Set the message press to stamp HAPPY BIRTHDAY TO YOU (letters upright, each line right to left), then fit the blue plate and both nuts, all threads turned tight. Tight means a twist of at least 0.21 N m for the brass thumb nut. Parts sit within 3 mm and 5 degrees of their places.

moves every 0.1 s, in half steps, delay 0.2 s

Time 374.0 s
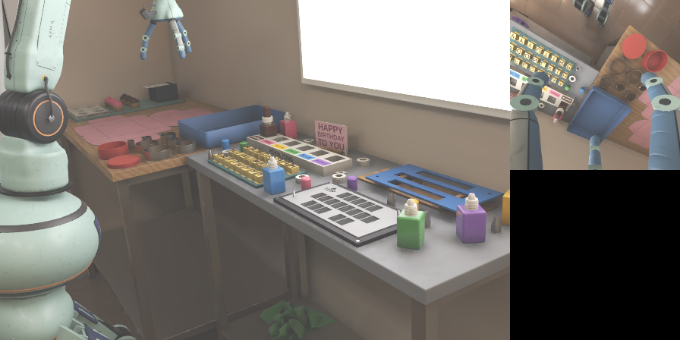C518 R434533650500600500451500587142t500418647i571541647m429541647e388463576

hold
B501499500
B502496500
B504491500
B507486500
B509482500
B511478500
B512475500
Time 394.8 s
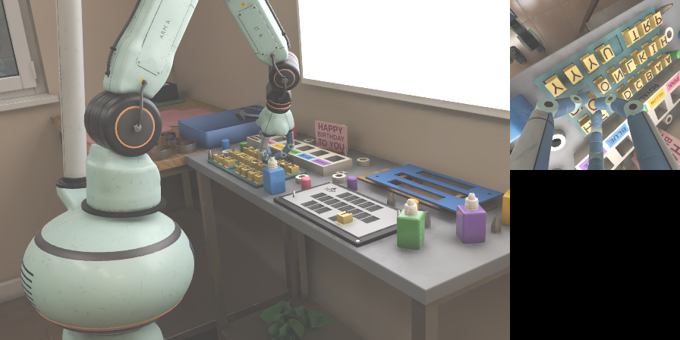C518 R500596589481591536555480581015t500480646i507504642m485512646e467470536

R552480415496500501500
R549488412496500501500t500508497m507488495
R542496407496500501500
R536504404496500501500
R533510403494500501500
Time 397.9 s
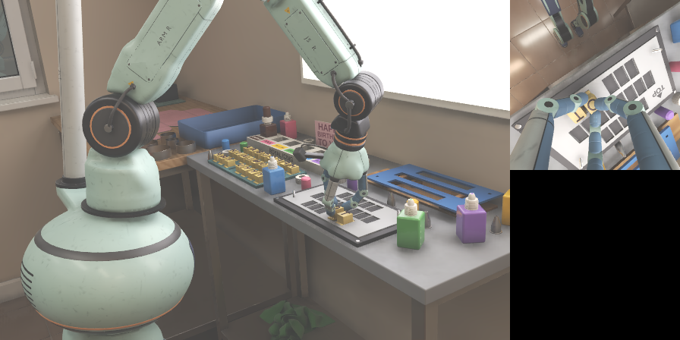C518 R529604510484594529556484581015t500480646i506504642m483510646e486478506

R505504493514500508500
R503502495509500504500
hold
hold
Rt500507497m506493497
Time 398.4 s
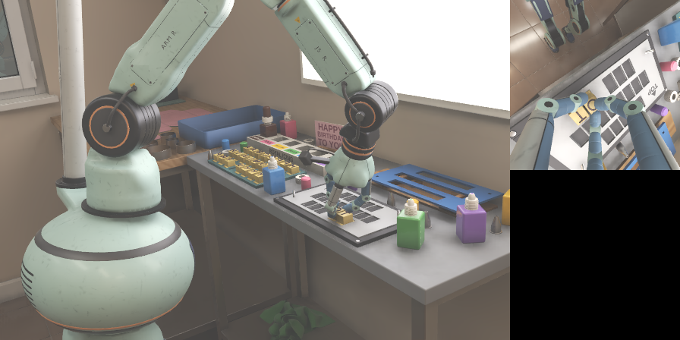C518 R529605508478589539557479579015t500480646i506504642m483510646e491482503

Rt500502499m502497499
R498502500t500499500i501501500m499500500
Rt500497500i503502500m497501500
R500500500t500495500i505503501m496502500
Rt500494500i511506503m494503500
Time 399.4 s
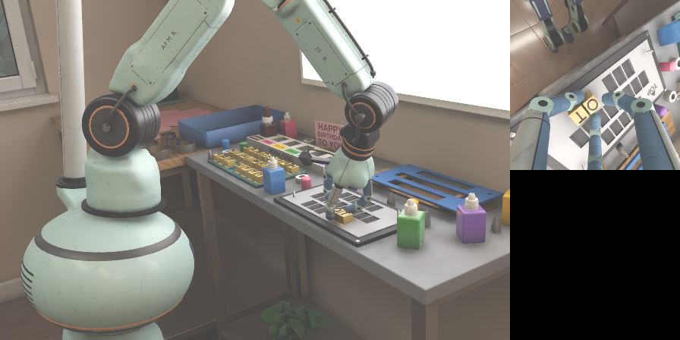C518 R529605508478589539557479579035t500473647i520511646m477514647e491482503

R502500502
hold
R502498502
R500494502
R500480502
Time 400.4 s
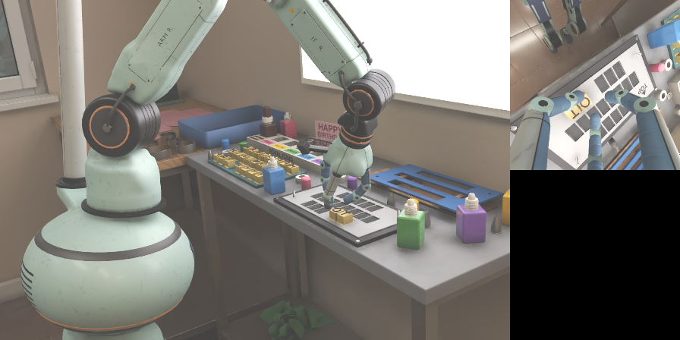C518 R527598513478589539557479579033t500475646i521512646m479512646e484476507

R448480593500498498500t500503499i497498499m503498499
R447480591500498498500t500506498i493496497m507496497
R445480591t500500501i501500500m499500500
R447480591500500500500t500497501
R449482590500500498500
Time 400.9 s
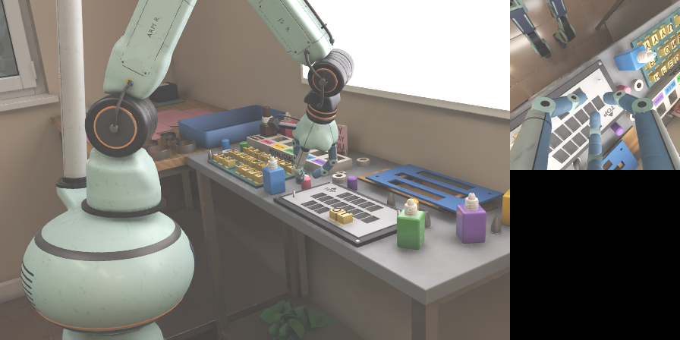C518 R513592538479590537556480580023t500479645i517510644m483510644e469467518

R447484591i502501501m498501501
R447490591500498500500
R449500590500498500500
R451516588
R457528577500500500500
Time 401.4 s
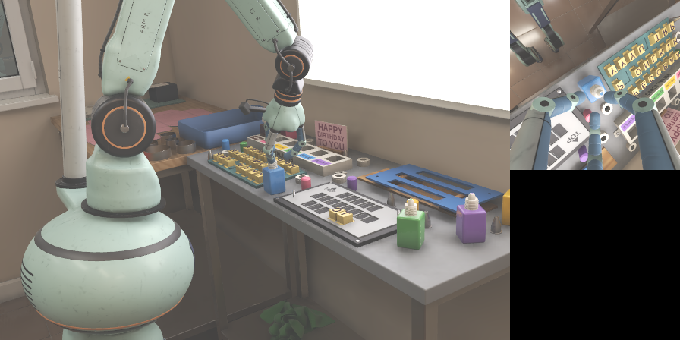C518 R500588563480591536555480581033t500475646i521512646m479512646e459464524

R469542556
R482550534
R493548516502500500500
R499540504
R500522500
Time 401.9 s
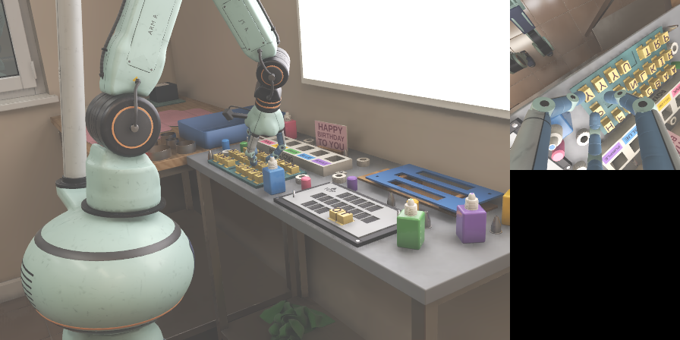C518 R491598578480592535555481581033t500475646i521512646m479512646e464468532

hold
hold
R500508500
R500516500
R498518500500500498500
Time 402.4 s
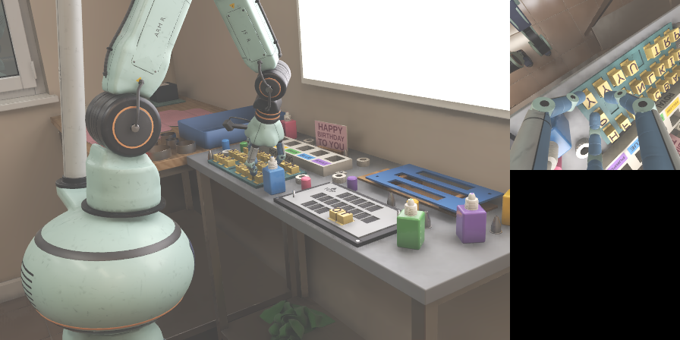C518 R491602579481591536555480581033t500475646i521512646m479512646e467469534

R498514500
R498508500
R500504500
hold
Rt500504500i496498500m504498500
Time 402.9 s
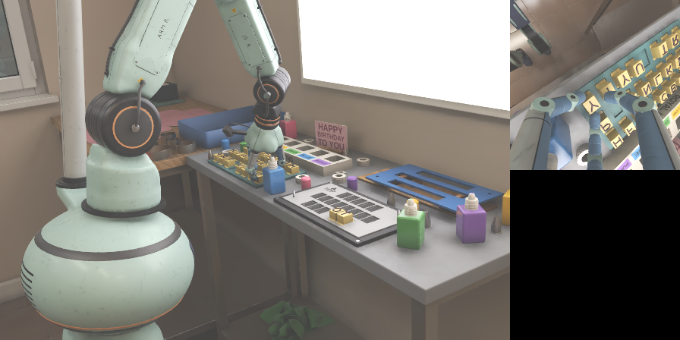C518 R490606579481592535555480581033t500475646i521512646m479512646e469471535

hold
Rt500504500i496498500m504498500
Rt500500501i498499500m501500500
Rt500503499i497498499m504497498
Rt500506497i493496496m508495496
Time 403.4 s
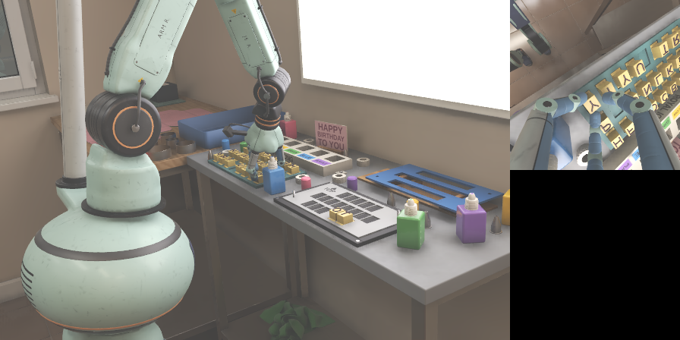C518 R491606579481592535555480581026t500478647i517510646m481511647e469471535

R500498500t500509496i491495495m511493495
R500482500m509493495
R500464500t500508497m509491495
R500442500m507490496
R506432497
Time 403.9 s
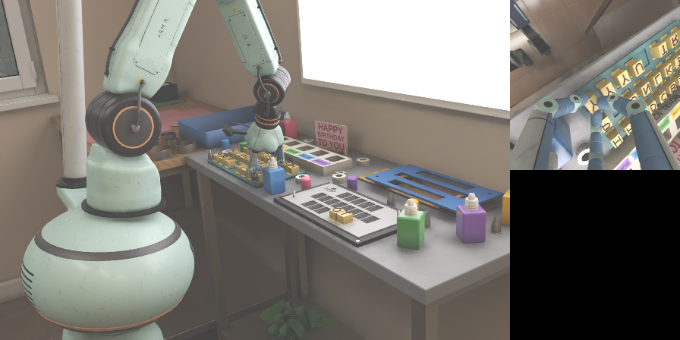C518 R491603579481592535555480581017t500480646i509505642m485512646e466469533

R526434485498500500500m506490496
R550446473
R568464457496500503500
R575482444
R566500427496502501500m506489496
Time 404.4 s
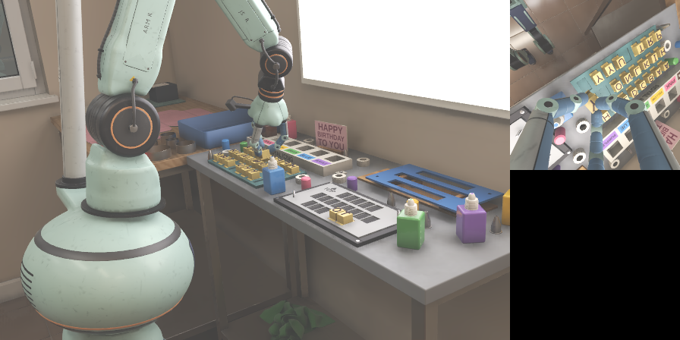C518 R498587574481592535555480581016t500480646i508505641m485512646e459464526

R554512415494502499500
R540520407
R534524407496500501500
R532526405494500501500
R534526405494500499500m506489495
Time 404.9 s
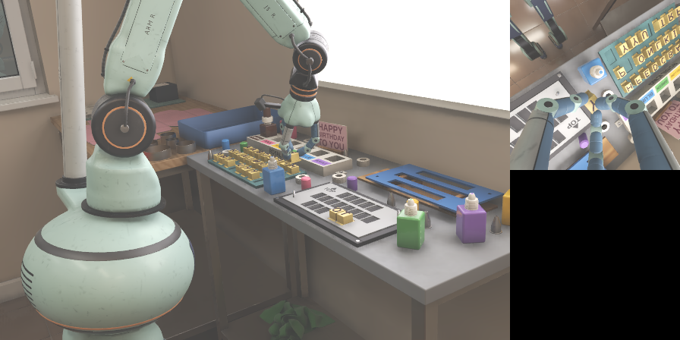C518 R513589552481593532556484581016t500480646i508505641m485511646e468467521

R532526407494500499500
R530526409494500501500
R525528424
R518530444496500499500
R511534470m505489496
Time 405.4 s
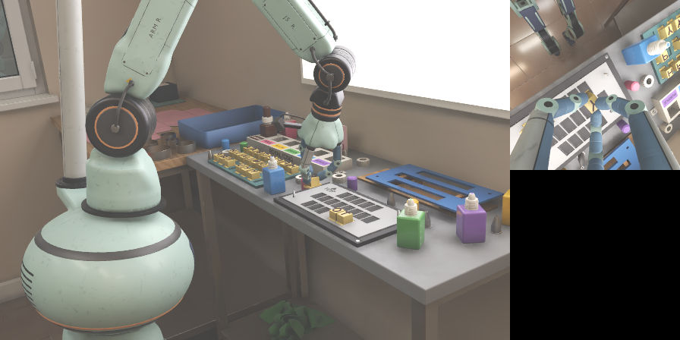C518 R521595526479594528556488582016t500480646i508505641m484511646e478472514

R504534489
R502520500
R500506500
hold
hold
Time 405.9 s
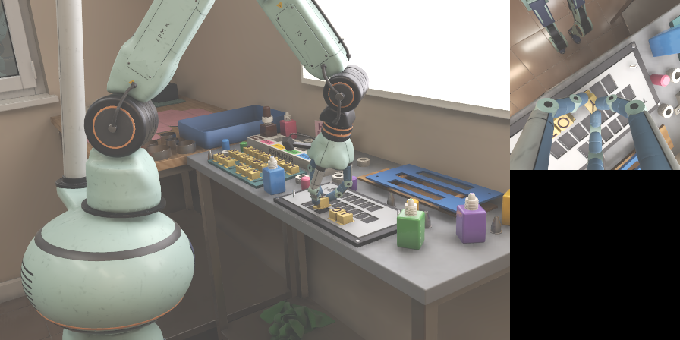C518 R523603521480594527556489582016t500480646i508505641m484510646e482475513

R500500502
hold
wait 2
R502504498503502504500
R503508495503504508500
R504508497
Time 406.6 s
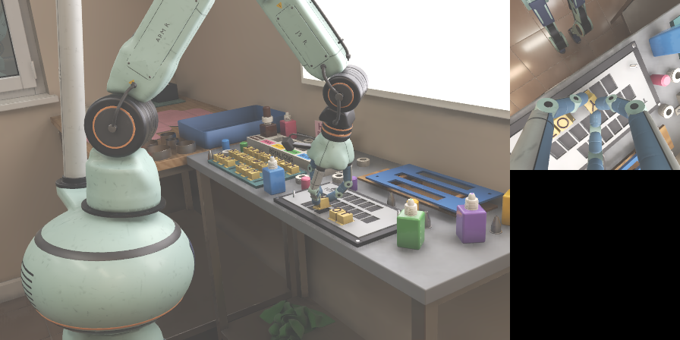C518 R523603521480594527556489582016t500480646i508505641m484510646e483475512

R502504500502502500500
R498502500505500493500
R495502497506500489500
R496502499504500491500
R498500502504500497500
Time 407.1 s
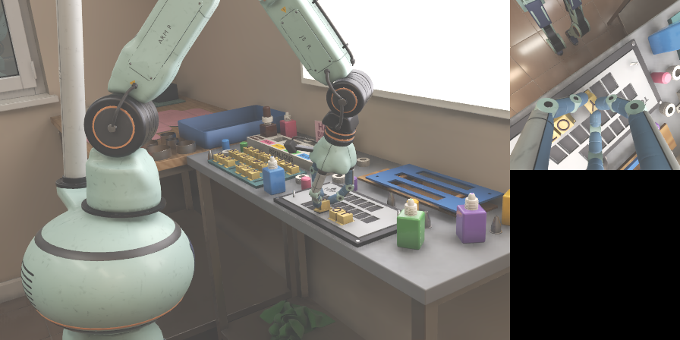C518 R523604520481593531558486580016t500480646i508505641m484510646e483476511

R500500500507500503500
R501502496513500506500
R503506493516500507500
R505506493514500508500
R503502495509500506500
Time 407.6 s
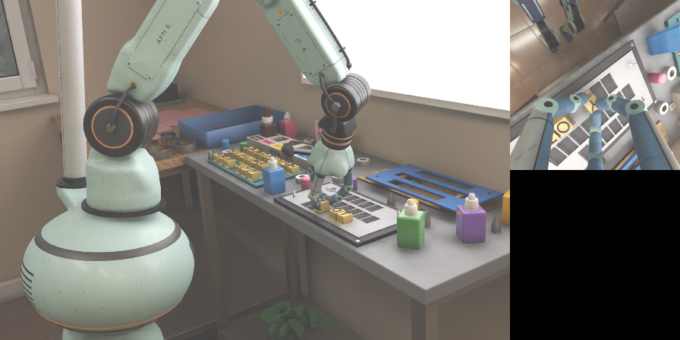C518 R523605520481590538558479579016t500480646i508505641m483510646e486478508

hold
hold
hold
hold
Rt501506497m505493497
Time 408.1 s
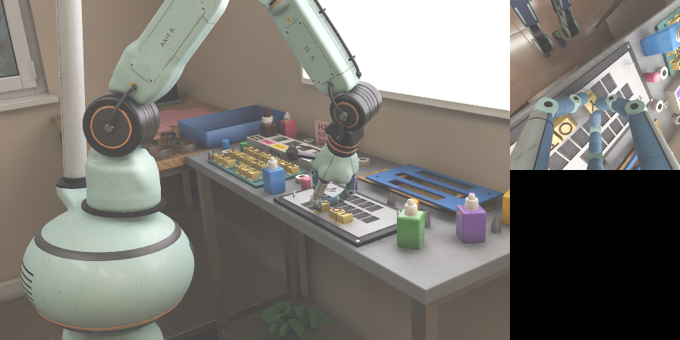C518 R523605519477587543559477578017t500480646i508505641m483510646e488480507

Rt500502499m501497499
Rt500499500i501501500m499500500
R500502500t500497500i503502500m497501500
Rt500495500i505503501m496502500
hold
Rt500498500i505503501
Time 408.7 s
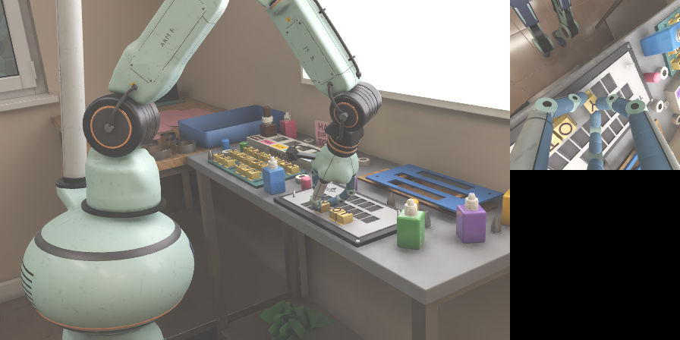C518 R523605519477587543559477578021t500477646i509506641m481512646e488480507

Ri507504503m498501500
Ri508504503
Ri507504503
Rm499500500
R500498502i503502501
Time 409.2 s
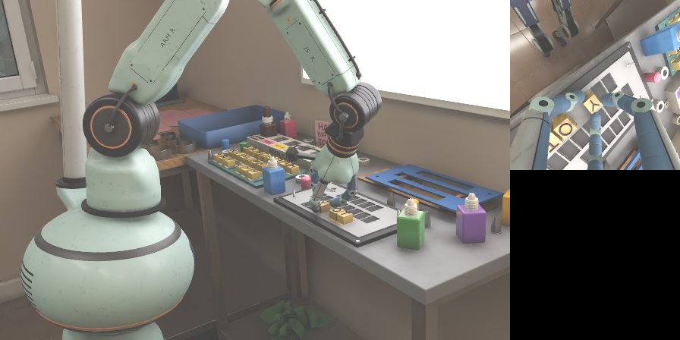C518 R523605519477587543559477578033t500474646i519511645m478513647e488480507

Ri502501501
hold
R502496502
R502482502
R499466508i499500500m501499500
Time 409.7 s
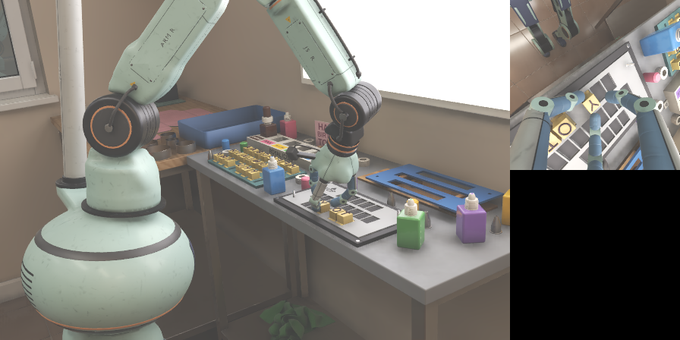C518 R523605519477587543559477578036t500474646i523513646m477513647e488479507

R492464534t500503499i495497498m505497498
R483472564498498498500t500499500i500499500m500499500
R481480587t500503499i496498499m504498499
R477486600498498498500t500499501i502501501m499501501
R478490602t500502499i497499499m503498499
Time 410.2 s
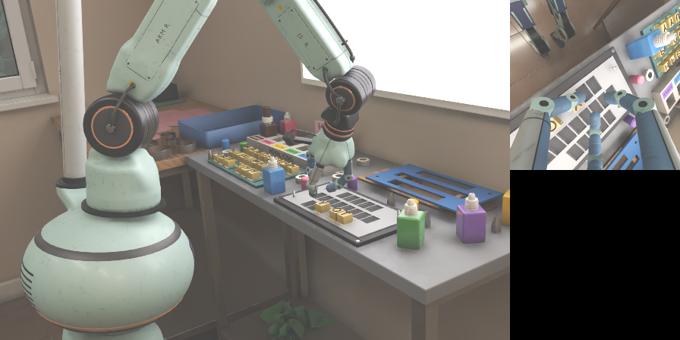C518 R522597529478588542558478578032t500475646i521512646m479512646e481474514

R477492600498500498500t500499501i501501501m499501501
R478490602t500500501
R476490602500500498500t500500501m498501501
R478492602500498498500
R477492600500498498500
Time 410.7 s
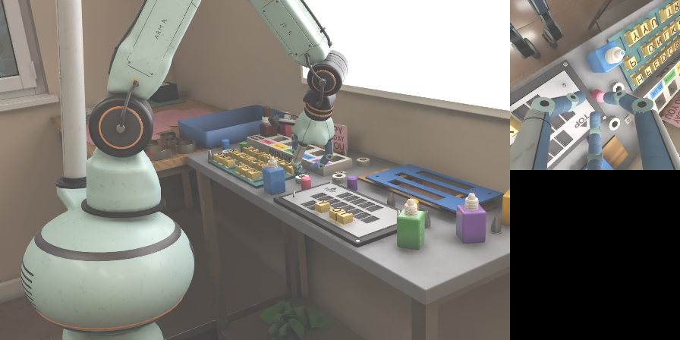C518 R516595557479590539557479579032t500475647i520512646m480512647e474471525

R471496599498500498500
R462500596
R449510588500498498500
R441518580
R437522570500500500500
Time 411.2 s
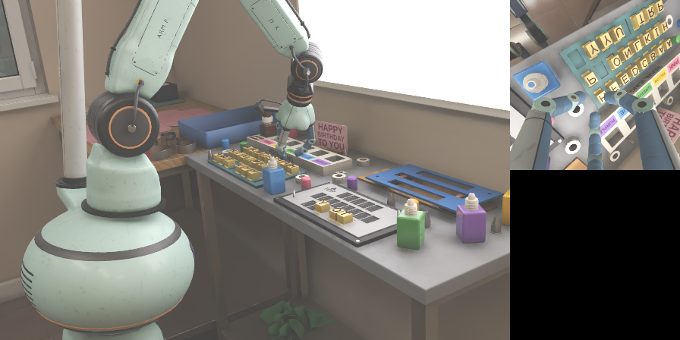C518 R508594584480591537556480581032t500476647i521512647m479512647e470471535

R440524560498500500500
R460528538
R479530518
R493518505502500500500
hold
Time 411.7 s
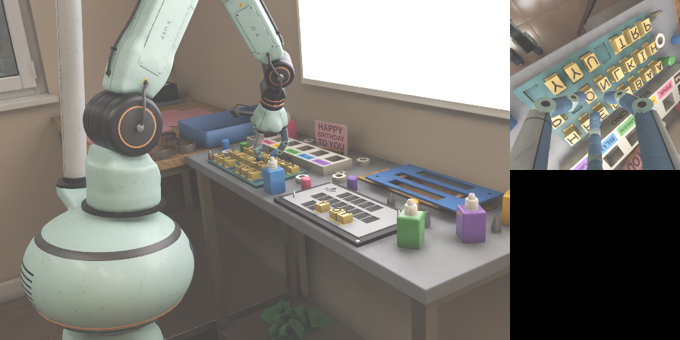C518 R494601600480592535555481581032t500476647i521512647m479512647e469474543

R500500500
hold
hold
R500508500
R500514500
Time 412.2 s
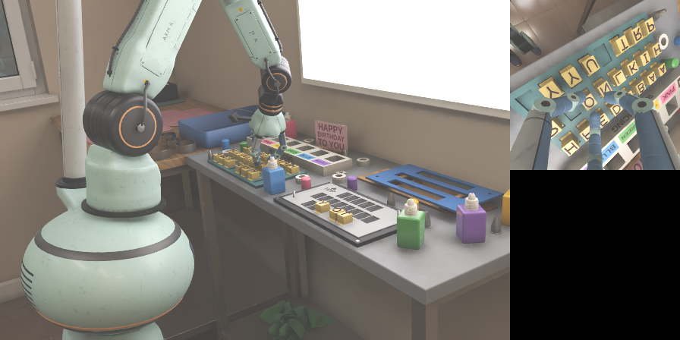C518 R493602600481591536555480581032t500476647i521512647m479512647e469474543

R500516500500502498500
R502516500
R500510500
hold
hold
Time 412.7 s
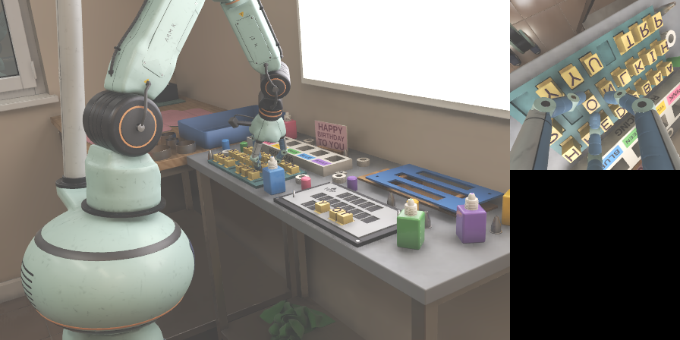C518 R494606600482592536555480581032t500476647i521512647m479512647e470476545

Rt500505500i496497500m505497500
hold
Rt500505500i495497500m505497500
Rt500502499i498499499m503498499
Rt500506497i495497497m507495496
Rt500509496i491495495m511493494
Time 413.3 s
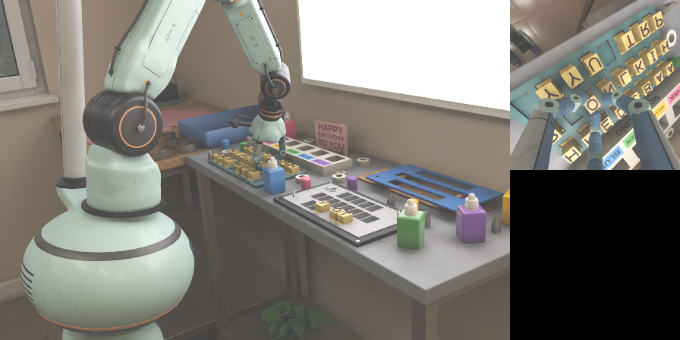C518 R493606600482592536555480581024t500479647i516509647m482511648e470476545

R500490500t500509496m510492494
R500474500t500510496i494497497m510491494
R506458491
R518450474498500500500m507489496
R532456454m507488495
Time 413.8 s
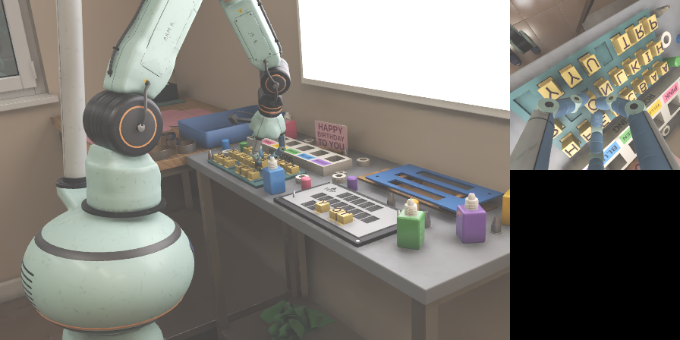C518 R494601600482592536555480581015t500481646i507504642m485513646e468473542

R549472432496500501500
R558482418
R560486414496500501500
R555488413496500501500
R551492410494500501500
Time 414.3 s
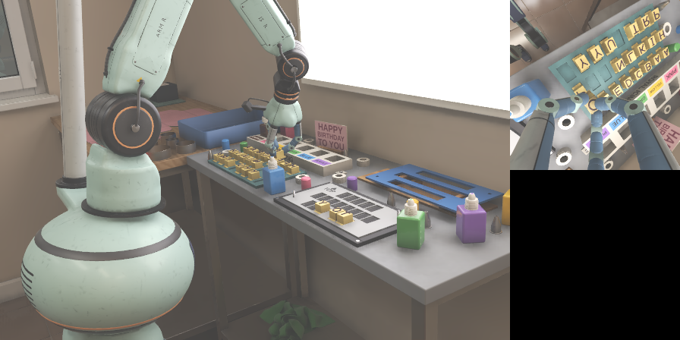C518 R507593581481592534556482581015t500481646i507504641m485512646e468469532

R544498407t500508497m507487495
R535504402496500501500
R525508400494500501500
R518514397
R514518398494500501500
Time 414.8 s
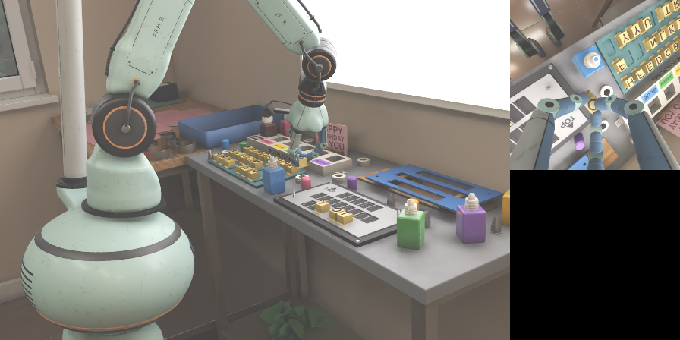C518 R517592555480593531556485581015t500480647i507504641m484511646e472469524

R512518398
R510520409496500499500
R507524426496500499500
R506528452
R502534477m506488495
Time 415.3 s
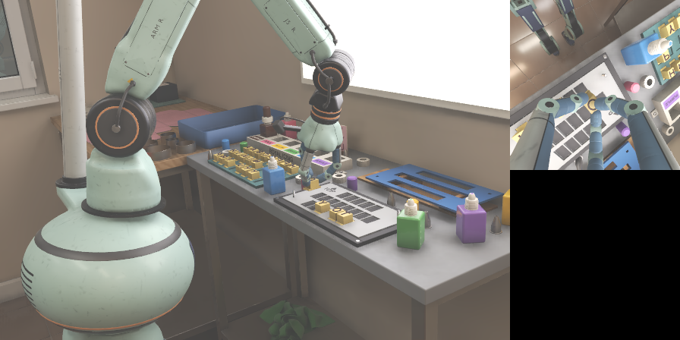C518 R520597529480594528556487582015t500480647i507504641m484511646e477471516

R501528494498498500500
hold
R500502500498500500500
hold
hold
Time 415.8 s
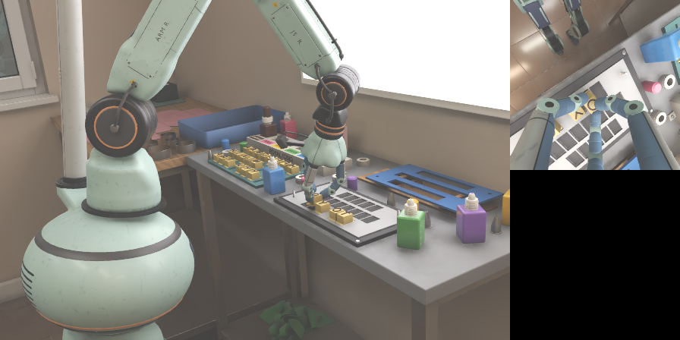C518 R520603526480594527556489582016t500480647i507504641m483510646e481474515

hold
R500504500498500500500
R502510500
R502508502498500502500
R502502502500500500500
R500502500503500493500
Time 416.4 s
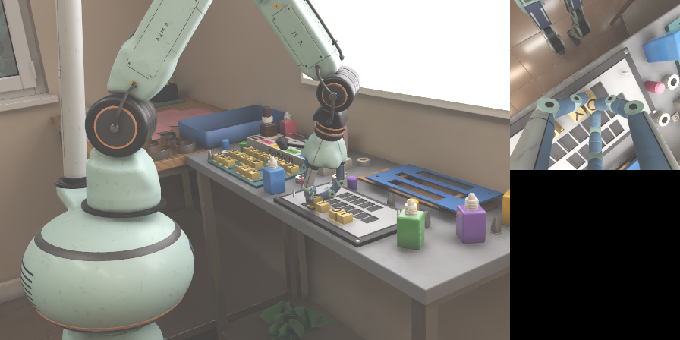C518 R520604526479594525556490582016t500480647i507504641m483510646e482475515

R496502499506500489500
R496502499504500491500t501510495
R498500500503500495500
R500502500507500503500
R502504498514498508500
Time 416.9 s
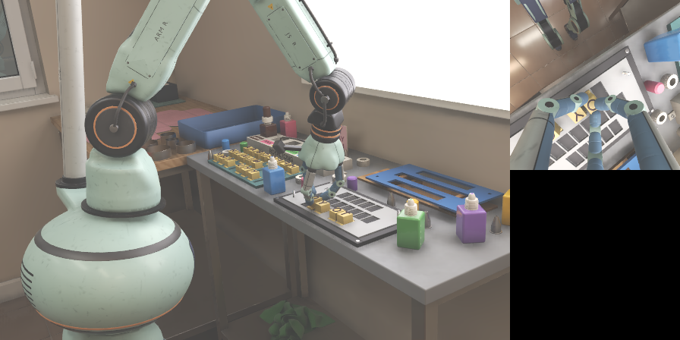C518 R520604526485595529555484582016t500480646i507504641m483510646e480473515

R503506493516500509500
R503504493516500507500
R502502498509500504500
hold
hold
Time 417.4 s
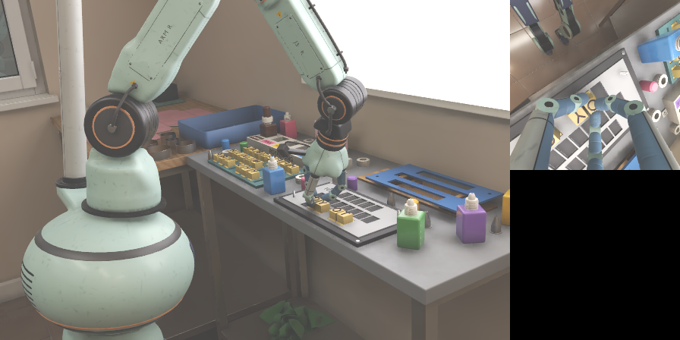C518 R520605525479590539556478580016t500480646i507504641m482510646e485477511

Rt500505498m504494498
Rt500501500m501500500
Rt500498500i502501500m498501500
Rt500496500i504502501m496502500
Rt500494499i509505502m495502499
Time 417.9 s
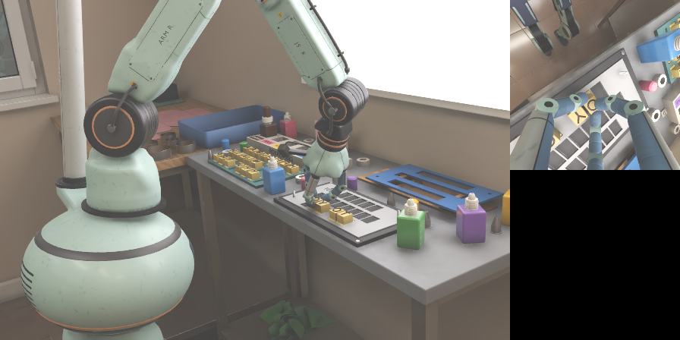C518 R520605525479590539556478580018t500479647i507504641m482512647e485477511

Rt500494500i511506504m495502500
Rt500498500i510506504m498501500
Ri508504503
hold
Ri503502501
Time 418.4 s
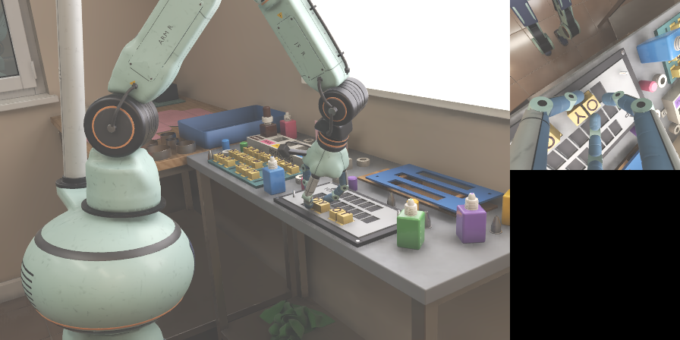C518 R520605525479590539556478580035t500473646i520511646m477514646e485477511

hold
R502500500
hold
R502498502
R500488502
R500472502
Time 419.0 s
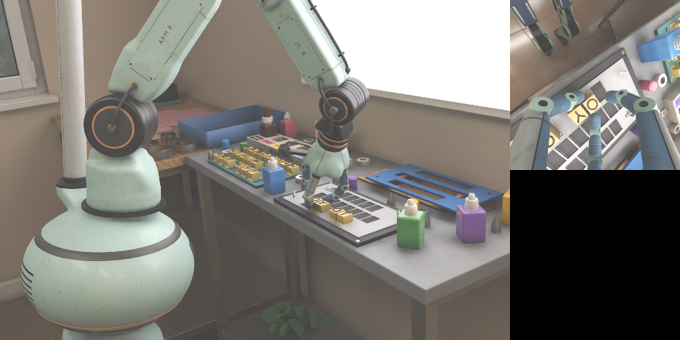C518 R520605525479590539556478580036t500474646i522513647m477514646e485477511

R491460516t500501500i498498499m502499499
R475456541t500505499i493496498m506496498
R461460566t500501500i498499500m501499500
R452464582t500504499i495497499m505497499
R449468588500500500500t500499501i503502501m498501501
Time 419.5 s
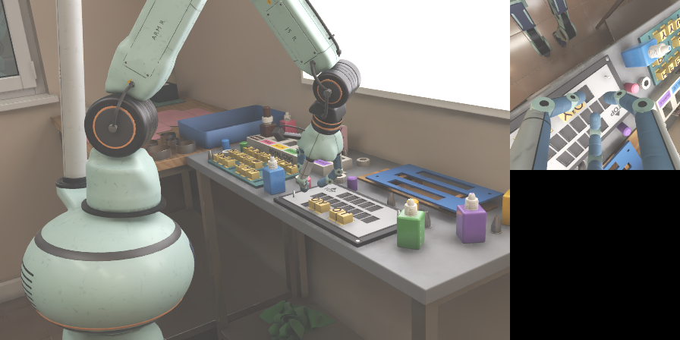C518 R516595534479590539556479580029t500476646i518511645m480511645e475470515

R449468590
R449472590500498500500
R449478590
R447490591500500500500
R448502593
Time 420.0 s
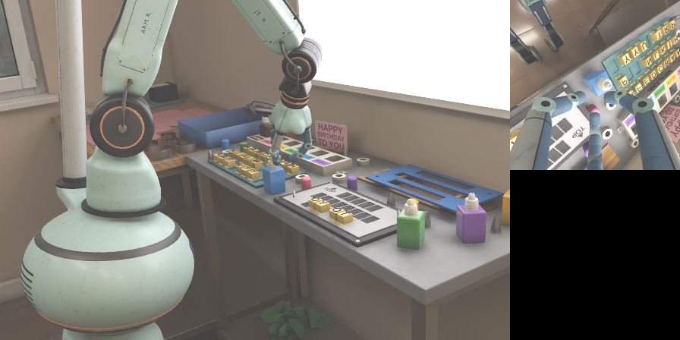C518 R502587559479590538555479581032t500476647i521512646m479512646e461464522

R448514593500500500500
R449524590500500500500
R449530588500500500500
R449534588500500500500
R452532586
